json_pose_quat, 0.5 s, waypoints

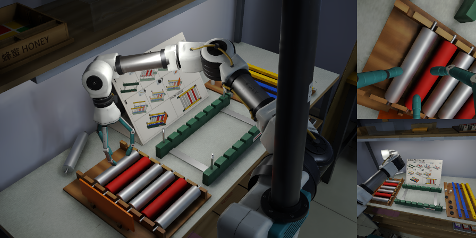R 621 -105 915, -14 0 -99, -99 0 14, 55, tips 0 -34 199, 29 17 200, -29 17 200. Base. Camera -163 513 1815, 51 -61 -61, -77 -64 -1
{"arm": {"position": [0.621, -0.105, 0.915], "rotation": [0.052, 0.706, -0.705, -0.049], "gripper": 0.055, "thumb": [0.000, -0.034, 0.199], "index": [0.029, 0.017, 0.200], "middle": [-0.029, 0.017, 0.200]}, "base": [0.000, 0.000, 0.000]}

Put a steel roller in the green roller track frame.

{"arm": {"position": [0.622, -0.104, 0.852], "rotation": [0.050, 0.705, -0.706, -0.049], "thumb": [0.000, -0.034, 0.200], "index": [0.030, 0.017, 0.200]}}
